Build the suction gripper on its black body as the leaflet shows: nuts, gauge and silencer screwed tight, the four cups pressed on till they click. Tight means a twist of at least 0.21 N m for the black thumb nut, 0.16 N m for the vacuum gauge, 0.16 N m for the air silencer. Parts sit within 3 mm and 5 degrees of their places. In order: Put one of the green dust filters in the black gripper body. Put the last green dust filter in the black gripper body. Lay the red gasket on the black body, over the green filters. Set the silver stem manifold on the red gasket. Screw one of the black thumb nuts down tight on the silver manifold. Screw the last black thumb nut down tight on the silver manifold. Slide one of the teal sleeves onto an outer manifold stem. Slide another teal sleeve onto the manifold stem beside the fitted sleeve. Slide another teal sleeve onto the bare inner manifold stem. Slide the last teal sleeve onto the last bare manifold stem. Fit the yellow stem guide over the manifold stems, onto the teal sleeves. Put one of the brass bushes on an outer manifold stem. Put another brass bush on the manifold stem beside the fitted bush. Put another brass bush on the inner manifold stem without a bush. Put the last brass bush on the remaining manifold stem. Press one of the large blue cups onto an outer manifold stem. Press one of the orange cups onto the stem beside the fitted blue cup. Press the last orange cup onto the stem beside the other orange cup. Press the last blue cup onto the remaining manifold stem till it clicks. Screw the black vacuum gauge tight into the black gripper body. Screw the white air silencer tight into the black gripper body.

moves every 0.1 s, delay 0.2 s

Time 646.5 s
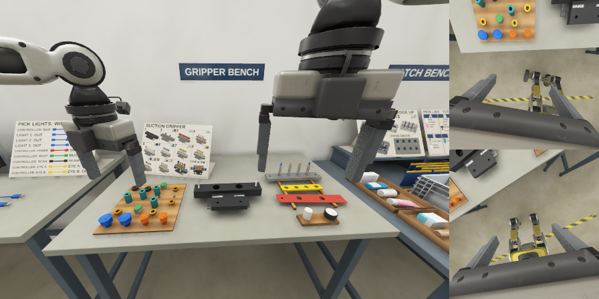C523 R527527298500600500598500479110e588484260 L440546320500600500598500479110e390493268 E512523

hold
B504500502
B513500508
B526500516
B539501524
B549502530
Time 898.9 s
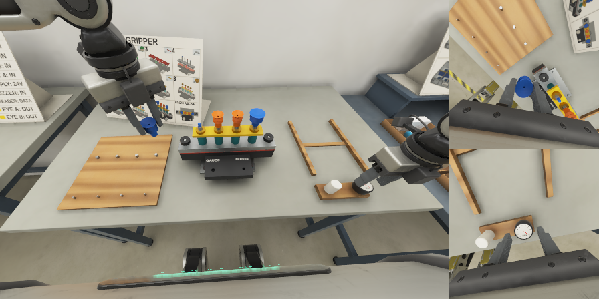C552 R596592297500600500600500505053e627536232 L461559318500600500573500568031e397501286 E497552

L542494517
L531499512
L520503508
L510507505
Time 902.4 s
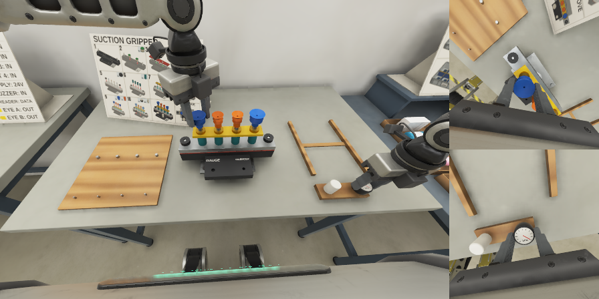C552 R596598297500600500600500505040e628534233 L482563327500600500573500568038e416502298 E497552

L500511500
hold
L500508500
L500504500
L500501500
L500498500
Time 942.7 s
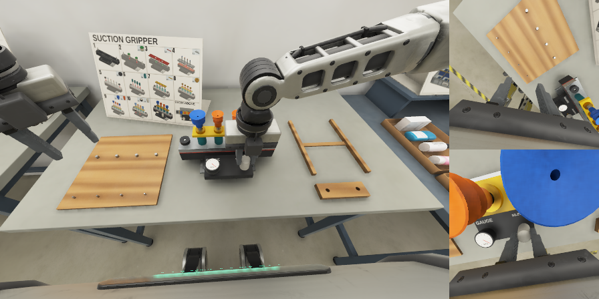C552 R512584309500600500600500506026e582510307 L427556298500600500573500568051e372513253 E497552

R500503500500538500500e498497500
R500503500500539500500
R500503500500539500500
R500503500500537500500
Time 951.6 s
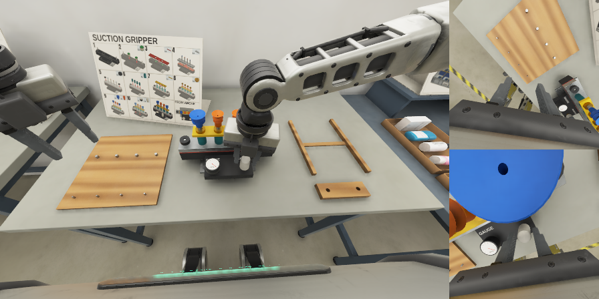C552 R512585309500600502600500502036e582511307 L427556298500600500573500568051e372513253 E497552

R500500500501444499500
R500500500501444499500e500502500
R500500500500444499500
R500500500500445498500
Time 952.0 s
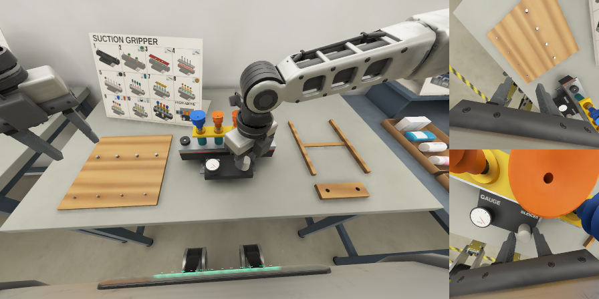C552 R512585309499600502565499576036e583512307 L427556298500600500573500568051e372513252 E497552

R500500501500445498500e500502501
R500500500500444499500
R500500500500444499500e500501500
R500500500500444499500
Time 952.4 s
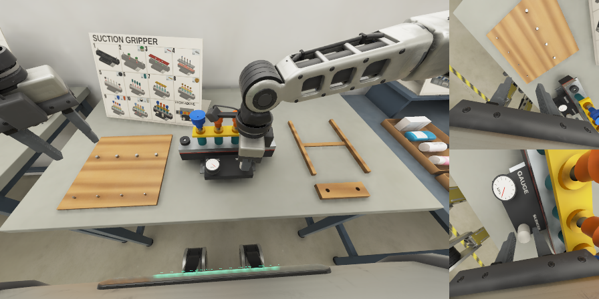C552 R512585309500600502488498599036e583513307 L427556298500600500573500568051e372513252 E497552

R500500500500444499500
R500500500500444499500e501501500
R500500500501445499500
R500500500501445499500
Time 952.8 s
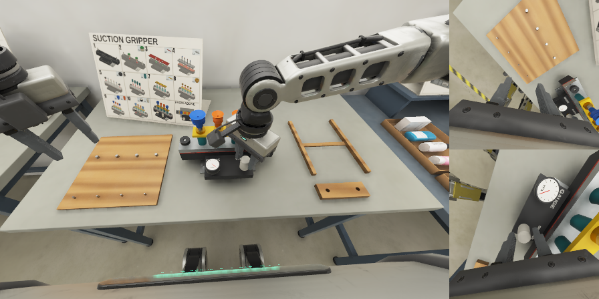C552 R512585309500600502418499558036e583514307 L427556298500600500573500568051e372513252 E497552

R501500500500444499500e500502500
R500500500500444499500
R500500500500445499500
R500501500500448499500e499501500
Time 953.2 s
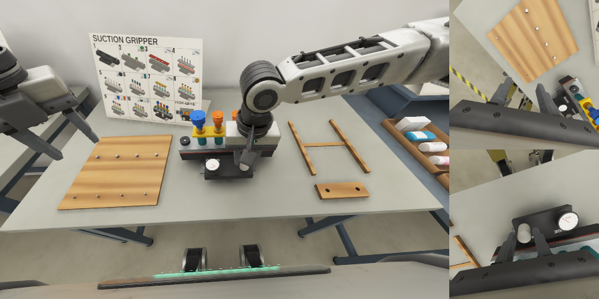C552 R512585309500600502402500479036e583515307 L427556298500600500573500568051e372513252 E497552

R500500500500454499500
R500500500500470500500
R500500500
R500500500500498500500
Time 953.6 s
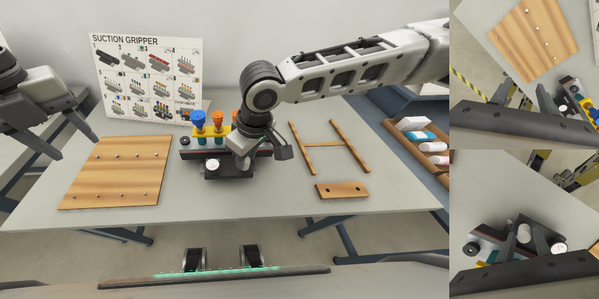C552 R513585309500600502435501424036e583516307 L427556298500600500573500568051e372513252 E497552

R499500500500500500481
hold
R500500500
hold
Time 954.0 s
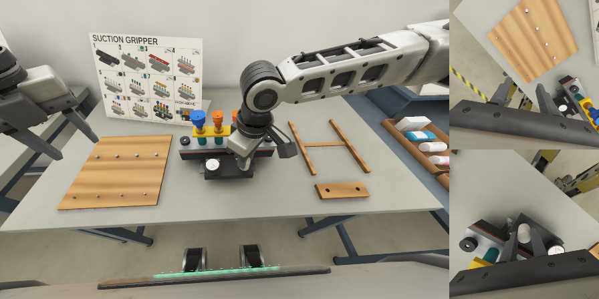C552 R512585309500600502436501423026e583516307 L427556298500600500573500568051e372513252 E497552

R500500500500502500500
R500500500500514500500
R500500500500531500500e499497500
R500500500500544501500
R500500500500552501500
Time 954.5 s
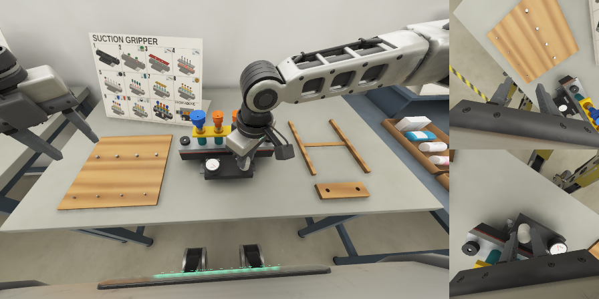C552 R512585309500600502420501439025e583515307 L427556298500600500573500568051e372513252 E497552

R500500500500555501500e499497500
R500500500500556501500
R500500500500556501500
R500500500500556502500e501498499
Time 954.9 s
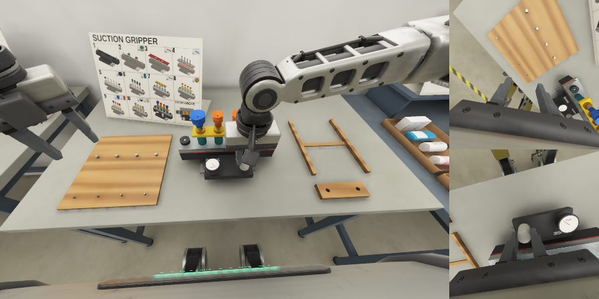C552 R512585309500600502400500504025e583515307 L427556298500600500573500568051e372513252 E497552

R500500500500556502500
R500500500501556502500
R500500500501556502500e501497499
R500500500500556502500
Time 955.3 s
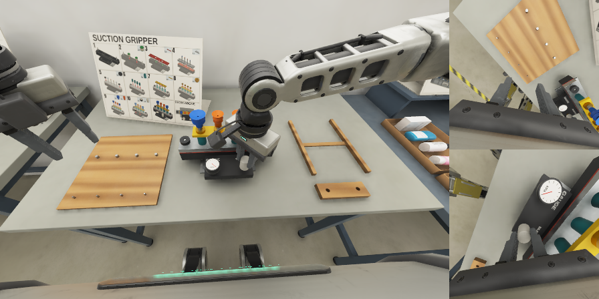C552 R512585309501600502445499583026e583514307 L427556298500600500573500568051e372513252 E497552

R500500500500555502500
R500500500501555502500e500497499
R500500500501556501500
R500500500500556501500
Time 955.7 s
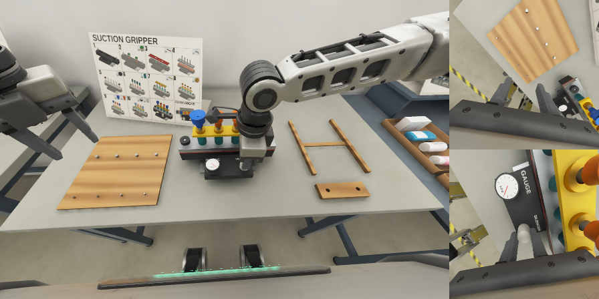C552 R512585309500600502524498597026e583513307 L427556298500600500573500568051e372513252 E497552

R500500500500556501500e499497500
R500500500500556501500
R500500500500556502500
R500500500500556502500e499497499
